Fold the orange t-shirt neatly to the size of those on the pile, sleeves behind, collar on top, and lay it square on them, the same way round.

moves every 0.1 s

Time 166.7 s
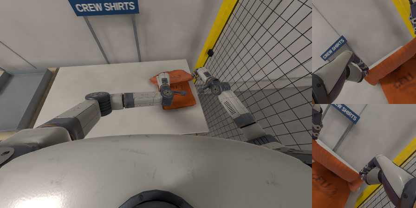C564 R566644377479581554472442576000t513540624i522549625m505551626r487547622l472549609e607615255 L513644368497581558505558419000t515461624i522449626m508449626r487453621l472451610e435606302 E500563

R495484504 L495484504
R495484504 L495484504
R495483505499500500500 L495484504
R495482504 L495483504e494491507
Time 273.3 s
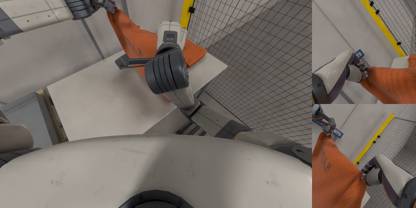C564 R507562336508576564509436576000t515545621i518559626m503558626r488551622l472553609e542611295 L448562408514576563484564425000t515464624i522449626m502450626r488452622l472451609e383535297 E500563

hold
hold
hold
hold
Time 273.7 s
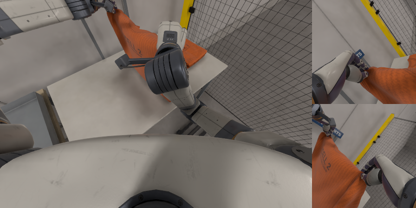C564 R507562336508576564509436576000t515545621i518559626m503558626r488551622l472553609e541611295 L448562408514576563484564425000t515464624i522449626m502450626r488452622l472451609e383535297 E500563

hold
hold
hold
hold
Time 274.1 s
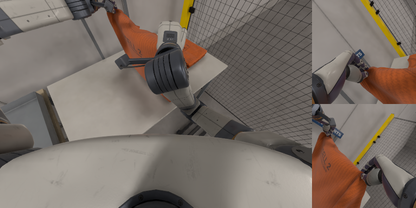C563 R507562336508576564509436576000t515545621i518559626m503558626r488551622l472553609e542611295 L448562408514576563484564425000t515464624i522449626m502450626r488452622l472451609e383535297 E500563

hold
hold
hold
hold
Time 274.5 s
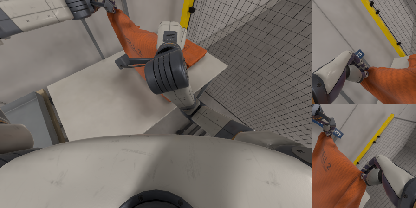C563 R507562336508576564509436576000t515545621i518559626m503558626r488551622l472553609e542611295 L448562408514576563484564425000t515464624i522449626m502450626r488452622l472451609e383535297 E500563

hold
hold
hold
hold
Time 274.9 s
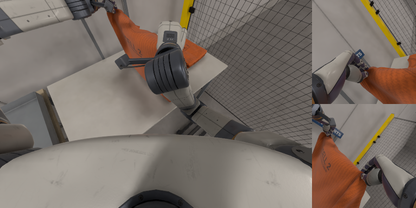C563 R507562336508576564509436576000t515545621i518559626m503558626r488551622l472553609e542611295 L448562408514576563484564425000t515464624i522449626m502450626r488452622l472451609e383535297 E500563

hold
hold
hold
hold
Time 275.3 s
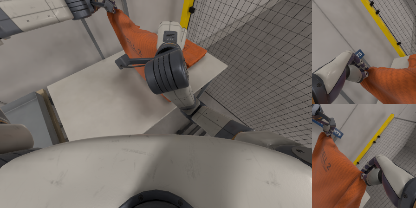C563 R507562336508576564509436576000t515545621i518559626m503558626r488551622l472553609e542611295 L448562408514576563484564425000t515464624i522449626m502450626r488452622l472451609e383535297 E500563

hold
hold
hold
hold
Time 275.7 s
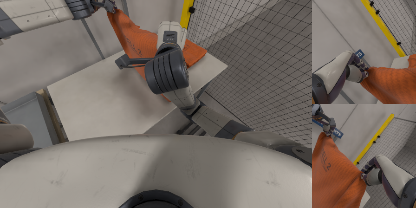C563 R507562336508576564509436576000t515545621i518559626m503558626r488551622l472553609e542611295 L448562408514576563484564425000t515464624i522449626m502450626r488452622l472451609e383535297 E500563

hold
hold
hold
hold
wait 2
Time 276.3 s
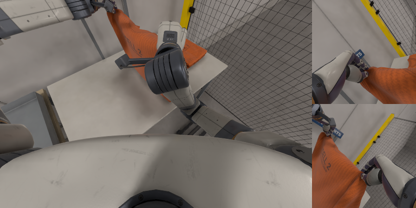C563 R507562336508576564509436576000t515545621i518559626m503558626r488551622l472553609e542611295 L448562408514576563484564425000t515464624i522449626m502450626r488452622l472451609e383535297 E500563

R499504499498499500500 L499504499
R498508498497497500500 L498508498499499500500
R497511497495496500500 L496512497498499500500
R497513497494496500500 L496513496498499501500
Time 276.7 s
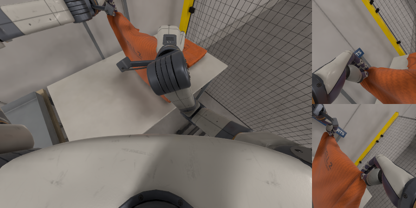C563 R506565335505580560506440579000t515545621i518559626m503558626r488551622l472553609e542613294 L447565407513577562484563424000t515464624i522449626m502450626r488452622l472451609e382536297 E500563

R496515496493495500500 L496516496498499501500
R496516496493494500500 L496518496498499501500
R495517496493494501500 L495519495497499500500
R495519496492494501500e503508490 L495519495497498500500
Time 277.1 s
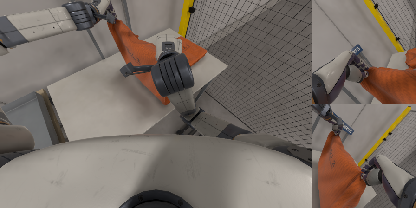C564 R504572333500585552500448585000t515545621i518559626m503557626r488551622l472553609e541616289 L445573405512580559485560422000t515464624i522449626m502450626r488452622l472451609e381539296 E500563

R495520495492493501500e505508490 L494520494497498501500
R495520495492493500500e506507492 L494520495497498501500
R494520495492491499500e511506495 L494522494
R494520496492489499500e517503499 L494521495498499500500
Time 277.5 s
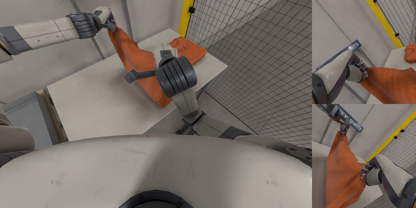C563 R501581331496591542489458590000t515545621i518559626m503557626r488551622l472553609e544619286 L443581403510582557486558420000t515464624i522449626m502450626r488452622l472451609e380542295 E500563

R494520496492488499500e521502500 L493520495497498501500
R494519496493488498500e516504496 L494519495497498501500
R495518496493488498500e512505493 L494518495497498500500
R495517495494489499500e514504495 L494518495498498500500
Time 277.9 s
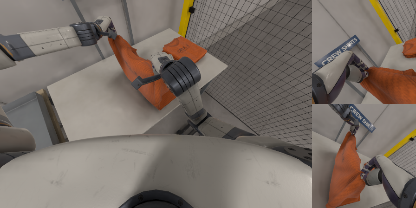C563 R498589329492595531473468591000t515545621i518559626m503557625r488551622l472553609e551621285 L440589401508584554488554417000t515464624i522449626m502450626r488452622l472451609e378545294 E500563

R495515496495490499500e519500501 L494516496498499500500
R495514497495491499500e521497504 L495514496498499501500
R496512498495492499500e518496504 L496512497
R497510498496494499500e514497502 L497510497499499500500
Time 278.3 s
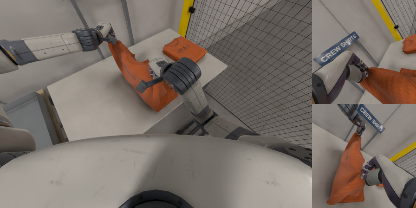C564 R497594327490597524462474589000t515545621i518559626m503556625r488551622l472553609e559621286 L438595400506585552489553416000t515464624i522449626m502450626r488452622l472451609e378547293 E500563

R498506498498496500500e508499501 L498506498
Re503500500 L499502499
hold
hold
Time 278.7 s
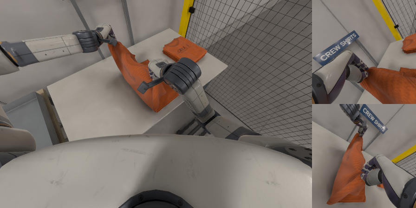C563 R496595327489597523460475588000t515545621i518559626m503556625r488551622l472553609e561620286 L438596399506585552490552415000t515464624i522449626m502450626r488452622l472451609e378548293 E500563

hold
hold
B495506500
B486517500
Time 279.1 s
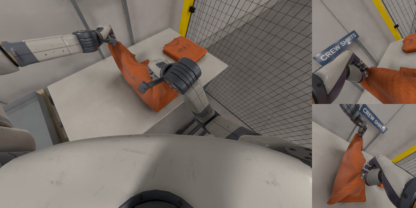C564 R496596327489597522460475588000t515545621i518559626m503556625r488551622l472553609e560620285 L437596399506585552489552415000t515464624i522449626m502450626r488452622l472451609e377548293 E500563

B476529501
R495498496500500499500 B468539501
B465543501
B466542501
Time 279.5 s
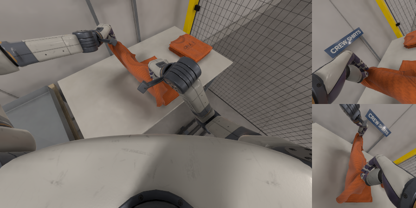C563 R496595327490597522460475588000t515545621i518559626m503556625r488551622l472553609e564620289 L438595400507585552490553416000t515464624i522449626m502450626r488452622l472451609e381548296 E500563

B471536501
B479526500
B490512500
R504501502
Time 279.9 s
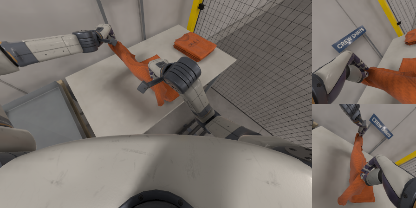C563 R497595327490597523460475588000t515545621i518559626m503556625r488551622l472553609e562620287 L438595399507585552490553416000t515464624i522449626m502450626r488452622l472451609e379548294 E500563

hold
hold
hold
hold
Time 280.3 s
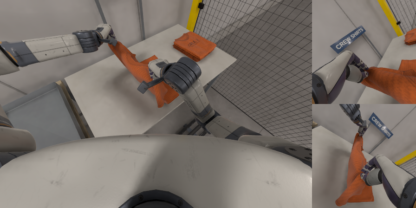C564 R496595327489597522460475588000t515545621i518559626m503556625r488551622l472553609e560620286 L438596399506585552490552415000t515464624i522449626m502450626r488452622l472451609e377548293 E500563

hold
hold
hold
hold
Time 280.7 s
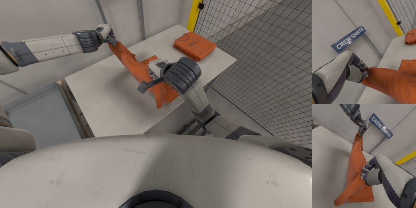C564 R496595327489597522460475588000t515545621i518559626m503556625r488551622l472553609e560620286 L438596399506585552490552415000t515464624i522449626m502450626r488452622l472451609e377548293 E500563

hold
hold
hold
hold
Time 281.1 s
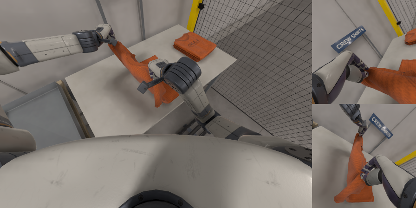C563 R496595327489597522460475588000t515545621i518559626m503556625r488551622l472553609e561620286 L438596399507585552490552415000t515464624i522449626m502450626r488452622l472451609e378548293 E500563

hold
hold
hold
hold
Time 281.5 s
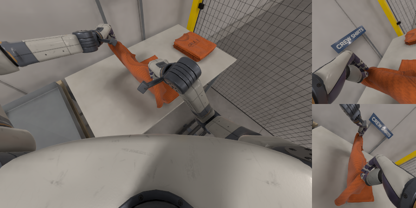C563 R496595327489597522460475588000t515545621i518559626m503556625r488551622l472553609e561620286 L438596399506585552490552415000t515464624i522449626m502450626r488452622l472451609e377548293 E500563

hold
hold
hold
hold
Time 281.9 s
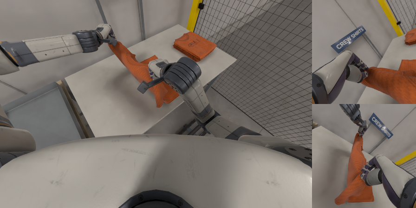C563 R496595327489597522460475588000t515545621i518559626m503556625r488551622l472553609e561620286 L438596399506585552490552415000t515464624i522449626m502450626r488452622l472451609e377548293 E500563

hold
hold
hold
hold
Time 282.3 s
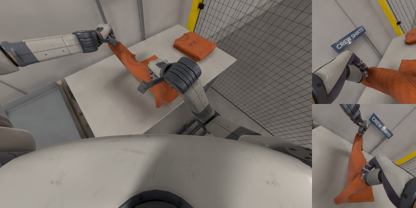C563 R496595327489597522460475588000t515545621i518559626m503556625r488551622l472553609e561620286 L438596399506585552490552415000t515464624i522449626m502450626r488452622l472451609e377548293 E500563

hold
hold
hold
hold
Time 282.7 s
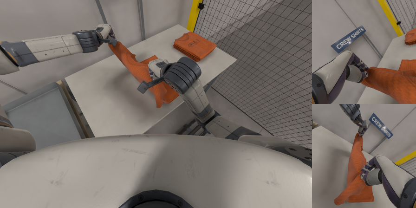C563 R496595327489597522460475588000t515545621i518559626m503556625r488551622l472553609e561620286 L438596399506585552490552415000t515464624i522449626m502450626r488452622l472451609e377548293 E500563

hold
hold
hold
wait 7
R499505499500499500500e506501498 L499505499
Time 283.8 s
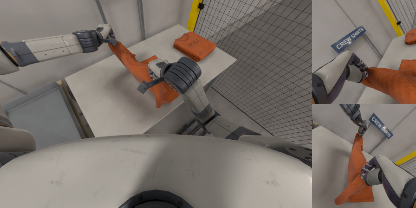C563 R496595327489597522460475588000t515545621i518559626m503556625r488551622l472553609e561620286 L438596399506585552490552415000t515464624i522449626m502450626r488452622l472451609e377548293 E500563

R497511497500498500500e513501497 L497511497500499500500
R496517496500497500500e520500496 L496517496
R495519496500497500500e523499496 L495519496500498500500
R494522495500497500500e520502492 L494522495500498500500
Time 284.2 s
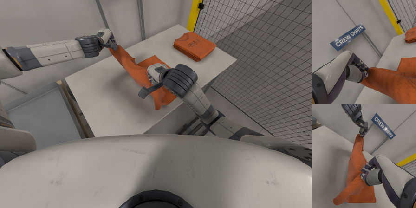C563 R495601326489597522457475587000t515545621i518559626m503556625r488551622l472553609e568620285 L436602398506585552491552415000t515464624i522449626m502450626r488452622l472451609e377552293 E500563

R493524494500496500500 L494523495500498500500
R493526493500496500500 L494526494500498500500
R493526494500496500500 L493526494500498500500
R493527494500495500500 L493527494500498500500
